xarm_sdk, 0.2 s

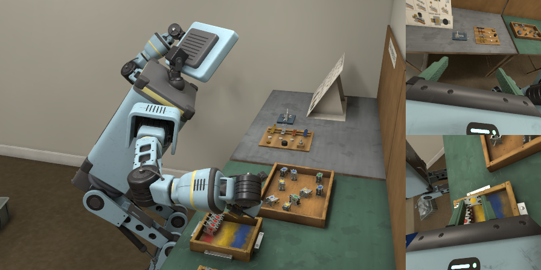R 371 -551 73, -11 70 -71, 88 -27 -39, 35. L 253 513 302, 72 -41 -56, -50 -86 -1, 110. Base. Camera 307 -1694 791, -3 92 -38, 100 3 -1
right.set_servo_cartesian([370.7, -551.4, 73.1, -151.0, -35.8, 55.2])
right.set_gripper_position(270)
left.set_servo_cartesian([253.2, 513.2, 301.6, -178.5, -55.7, -31.5])
left.set_gripper_position(850)
base.move(0.0, 0.0, 0.0)

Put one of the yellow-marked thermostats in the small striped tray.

right.set_servo_cartesian([363.1, -548.9, 56.1, -151.1, -35.8, 55.3])
right.set_gripper_position(194)
left.set_servo_cartesian([253.3, 513.0, 301.7, -178.5, -55.7, -31.5])
base.move(-0.1, 0.0, 0.0)
